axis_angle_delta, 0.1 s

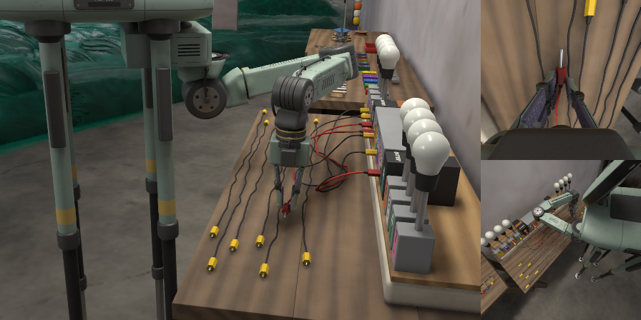R 344 -343 50, 0 0 -100, -91 41 0, 16. Base. Camera -55 -1389 588, 25 90 -37, 97 -26 2

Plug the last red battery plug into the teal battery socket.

position: 1.1 0.3 1.7; rotation: 0.00 0.00 1.00 8.8; gripper: 0.0
